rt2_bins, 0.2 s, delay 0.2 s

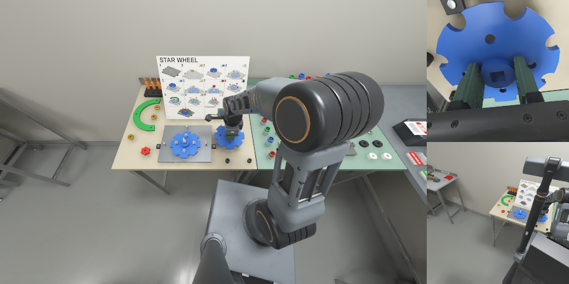R 390 184 61, 0 0 -100, 98 21 0, 41. Base. Head 12 60. Camera 5 181 638, 49 10 -87, 21 -98 0

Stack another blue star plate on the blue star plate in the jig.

0 115 160 140 128 128 128 170 128 128 128 128 128
